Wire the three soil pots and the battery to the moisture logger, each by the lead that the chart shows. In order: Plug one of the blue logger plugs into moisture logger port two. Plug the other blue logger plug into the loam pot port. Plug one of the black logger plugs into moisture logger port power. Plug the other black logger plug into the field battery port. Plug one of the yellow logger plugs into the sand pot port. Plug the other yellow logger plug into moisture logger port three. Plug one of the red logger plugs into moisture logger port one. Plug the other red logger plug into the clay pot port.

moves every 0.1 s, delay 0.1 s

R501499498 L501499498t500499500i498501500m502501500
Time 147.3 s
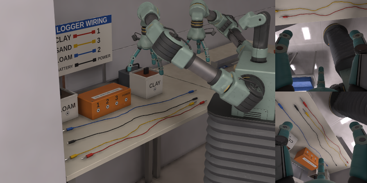C522 R574665786500600500467500406142t500418647i571541647m429541647e620635829 L512653705500600500533500594142t500582647i571459647m429459647e529610638

Lt500497500i495503501m505503501
Lt500479506i480511506m520511506
Lt500471507i480511505m520511505
Lt500471506i480511504m520511504
Lt500467500i480512501m520512501
Lt500464494i480512500m520512500
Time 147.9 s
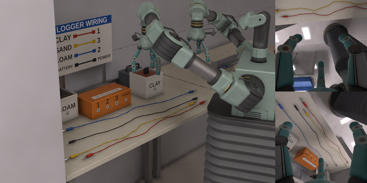C522 R574665786500600500467500406142t500418647i571541647m429541647e620635829 L512653705500600500533500594097t500554654i550471652m450471652e529610638

Lt500464489i481512498m519512498
Lt500467484i481511496m519511496
Lt500470480i481511495m519511495
Lt500474477
Lt500479479
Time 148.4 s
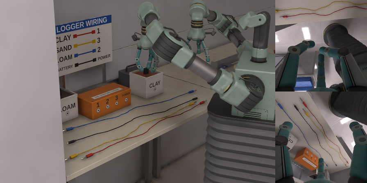C522 R574665786500600500467500406142t500418647i571541647m429541647e620635829 L512653705500600500533500594017t500498636i521488649m479488649e529610638

Lt500483481
Lt500489481
Lt500494489
Lt500499494
Lt500500496
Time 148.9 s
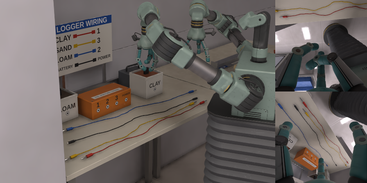C522 R574665786500600500467500406142t500418647i571541647m429541647e620635829 L512653705500600500533500594023t500472605i513492647m487492647e529610638

L501498498t500501496
L502498497t500500497
hold
hold
hold
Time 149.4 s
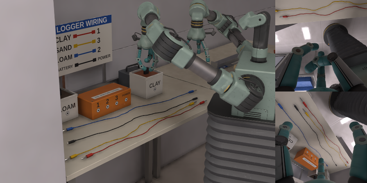C522 R574665786500600500467500406142t500418647i571541647m429541647e620635829 L512653705500600500533500594023t500472600i513492647m487493647e530610638

Lt500500501
hold
Rt500492496i498499499m502499499 Lt500500502
Rt500479487i492495502m508495502
Rt500475483i491495502m509495502
Rt500479484i490494502m510494502
Rt500489491i492495501m508495501
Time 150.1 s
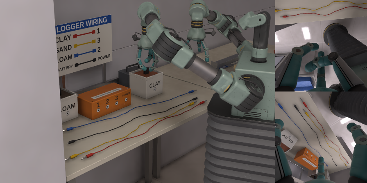C522 R574665786500600500467500406142t500399635i564537648m436537648e620635829 L513653704500600500533500594023t500472602i513492647m487493647e530610638

Ri493496500m507496500
Ri493496500m507496500
Ri493496499m507496499
Ri494496499m506496499
Ri494497499m506497499
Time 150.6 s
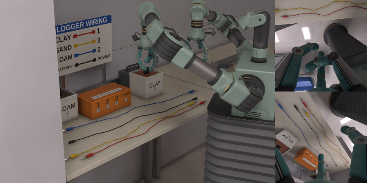C522 R574665786500600500467500406139t500388626i552530648m448530648e620635829 L513653704500600500533500594023t500472603i513492647m487493647e530610638

Ri495498499m505498499
hold
hold
hold
hold
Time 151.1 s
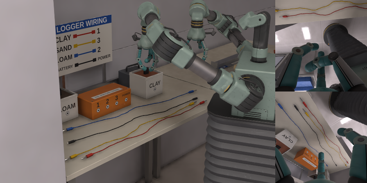C522 R574665786500600500467500406129t500388626i545527647m454527647e620635829 L513653704500600500533500594023t500472602i513492647m487493647e530610638

hold
R501498498
R501497497
hold
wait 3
B503495494
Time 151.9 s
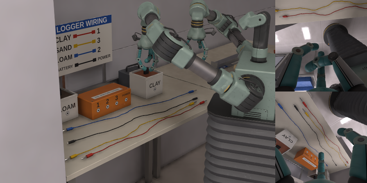C522 R574664785500600500467500406129t500388626i545527647m455527647e620635829 L513653704500600500533500594023t500472602i513492647m487493647e530610638

B510486482
B518474468
B524463455
B529454444
R503501506 B533447436
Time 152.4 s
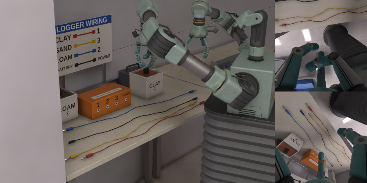C522 R579664799500600501460501409129t500388626i545527647m455527647e629635840 L511653723500600501540499591023t500472602i513492647m487492647e523610658

B536444432
B535443431
B533446434
B531451440
B527459449
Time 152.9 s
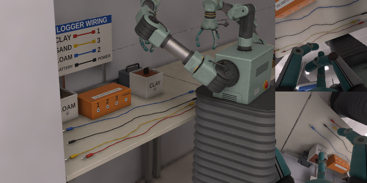C522 R601665843500600499439500421129t500388626i545527647m455527647e659635869 L517653785500600500561500580023t500472602i513492647m487493647e513610715

B521468461
B513479474
B506491488
hold
hold
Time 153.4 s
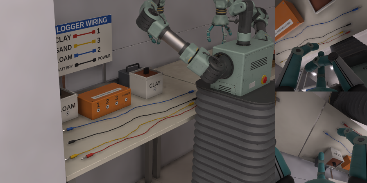C522 R617665863500600499430499429129t500388626i545527647m455527647e676635881 L527653816500600499570501571023t500472603i513492647m487493647e513610746

hold
hold
hold
hold
hold
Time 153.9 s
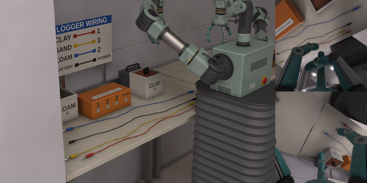C522 R616664861500600500430500429129t500388626i545527647m455527647e677635881 L526653814500600500570500571023t500472602i513492647m487493647e514610747

hold
hold
hold
hold
hold
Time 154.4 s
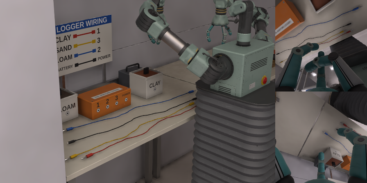C522 R617664861500600500430500429129t500388626i545527647m455527647e677635881 L526653814500600500570500572023t500472602i513492647m487493647e514610746

R494500500501493499500
R486500500502486499500
R477501501503477498500
R471502503504472498500
R467504504505468498500
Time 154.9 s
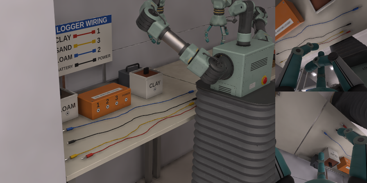C522 R613665862501600501440502420129t500388626i545527647m455527647e673634881 L527653814500600500570500571023t500472602i513492647m487493647e514610747

R467506504505467498500 L500499498
R467506504505466498500
R468507504505466499500
R468507504506466500500
R469508504506467501500
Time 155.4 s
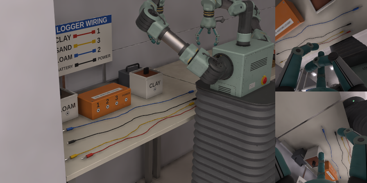C522 R599667864502600509483509402129t500388626i545527647m455527647e661630881 L526653814500600500570500571023t500472602i513492647m487493647e514610747

R468508504506467501500
R469509504505467501500
R469509504505466501500
R469510504505466502500
R469510504505466503500
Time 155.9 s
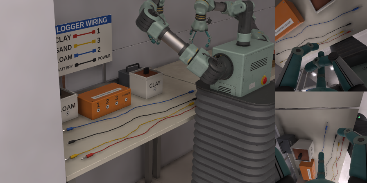C522 R586671867495599516530516406129t500388626i545527647m455527647e653629881 L526653814500600500570500571023t500472602i513492647m487493647e514610746

R470511504505467504500
R470511504504467504500
R470511505504467504500
R470511505504466505500
R470511504503466505500
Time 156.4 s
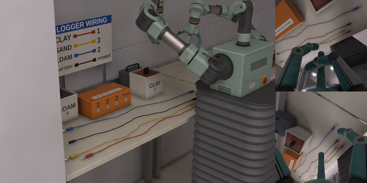C522 R573676869483597516570523432129t500388626i545527647m455527647e648633881 L526653814500600500570500571023t500472602i513492647m487493647e514610746

R470512504503466505500
R470512504502467505500
R470512504502467506500
R471512504501467506500
R471512503501466506500
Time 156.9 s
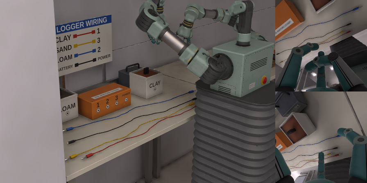C522 R559682871471595508591531473129t500388626i545527647m455527647e644639882 L526653814500600500570500571023t500472603i513492647m487493647e514610746

R470513503501466506500
R469513503500466506500
R469513503499467506500
R469512502498467506500
R469512501498466506500
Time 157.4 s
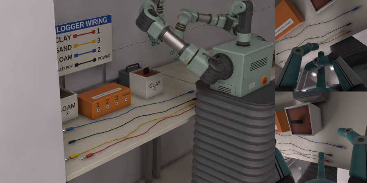C522 R546687873463592492591538519129t500388626i545527647m455527647e637646882 L526653814500600500570500571023t500472602i513492647m487493647e514610746

R469511500498466506500
R469512499498467505500
R469510497498472504500
R470508494499478504500
R473504492499486503500
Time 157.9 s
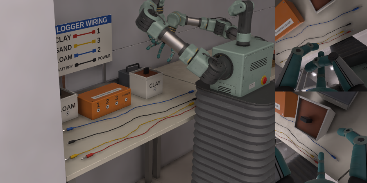C522 R533693873465589471570545555129t500388626i545527647m455527647e623650878 L526653814500600500570500571023t500472602i513492647m487493647e514610746

R479501491
R487499492
R495499495
R500499498501500500500
hold
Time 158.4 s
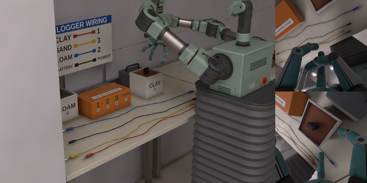C522 R525694870467588466561547563129t500388626i545527647m455527647e612651873 L526653814500600500570500571023t500472602i513492647m487493647e514610746

hold
hold
R501498498
hold
R502498498
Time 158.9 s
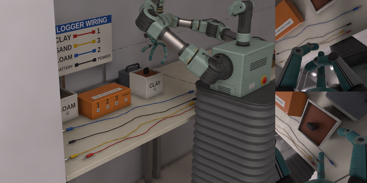C522 R525694870467588466561547563129t500388626i545527647m455527647e612651873 L526653814500600500570500571023t500472602i513492647m487493647e514610746

hold
hold
hold
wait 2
R502506498
R503513498
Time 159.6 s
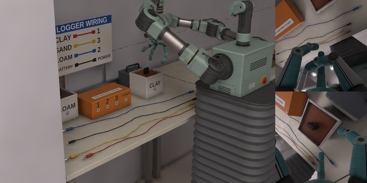C522 R525694870467588466561547563129t500388626i545527647m455527647e613651873 L526653814500600500570500571023t500472602i513492647m487493647e514610746

R504523498
R503528499499501500500
R503531498
R501531498
R501531497
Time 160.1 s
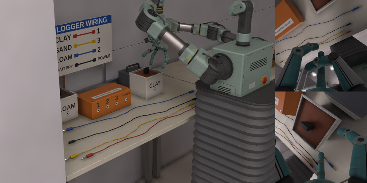C522 R525703870467588466562547563129t500388626i545527647m455527647e614656874 L526653814500600500570500571023t500472602i513492647m487493647e514610746

R500531497
R500527497
R499523496
R497516495
R495511492
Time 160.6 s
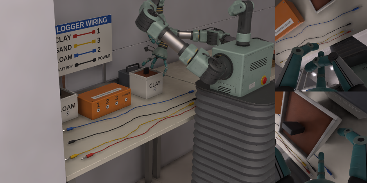C522 R525716869467588466562547563129t500388626i545527647m455527647e614664874 L526653814500600500570500571023t500472602i513492647m487493647e514610746

R490505487
R485501482
R481499478
R478499474i501496500m501494500
R475501470i502488500m502485500
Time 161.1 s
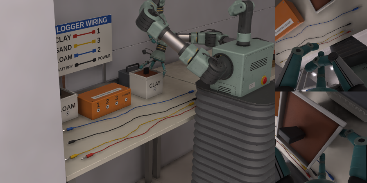C522 R522718866467588467563547562134t500388626i544533646m454534646e610665872 L527652814500600500570500571023t500472602i513492647m487493647e514610747

R472502467i498485500m505481501
R468503462i498482501m504485502
R466503458i498484501m505482502
R464503455
R465503455
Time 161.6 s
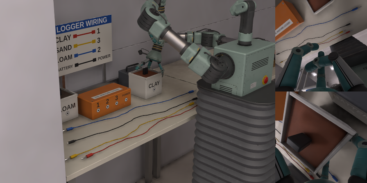C522 R516718862470590470565543563142t500388626i543548643m452552642e602663866 L528652815500600500570501571023t500472602i513492647m487493647e513610746

R471504460
hold
hold
R495501486
hold
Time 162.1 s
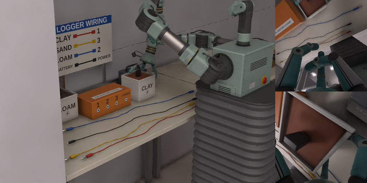C522 R508718853469590469564544564142t500388626i545543644m453546643e595664860 L526653814500600500570500572023t500472602i513492647m487493647e513610746

hold
R490500482
R487500479
hold
hold
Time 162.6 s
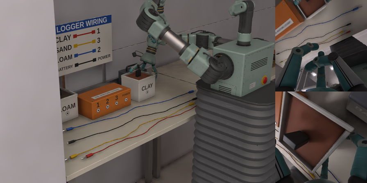C522 R508718853469590469564544563142t500388626i545542644m454545643e595664860 L527652814500600500570500571023t500472602i513492647m487493647e514610746

R491501481
hold
R492501483
hold
hold
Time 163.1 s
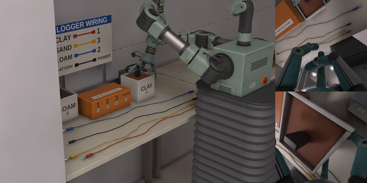C522 R507718852469590469564544563142t500388626i545542644m453546643e594664859 L527652814500600500570500571023t500472602i513492647m487493647e513610746

hold
R499501490
R506501497
R512501503
R515500508
R514497508
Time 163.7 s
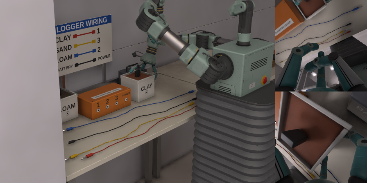C522 R508719853469589468563545563137t500388626i547536645m455538645e597665861 L526653814500600500570500572023t500472602i513492647m487493647e514610746

R512493507i496492501m501490501
R510484506i498494500m502492500
R508476506
R506468504
R504474502i500499500
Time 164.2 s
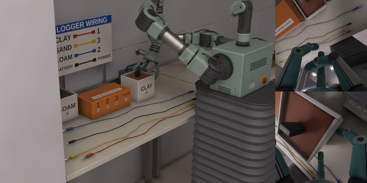C522 R512715856467588466562547563123t500388626i543523646m457523646e602663866 L526653813500600500570500572023t500472602i513492647m487493647e514610746

hold
R502494499
hold
hold
R502484500
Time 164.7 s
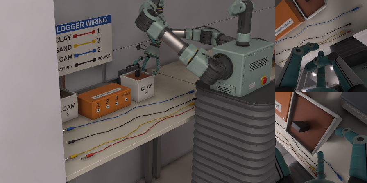C522 R513709857467588466562547563122t500388626i543522646m458522646e603660867 L526653814500600500570500571023t500472602i513492647m487493647e514610746

R503465501501500500500
R504454501
R504458500
R503472499
hold
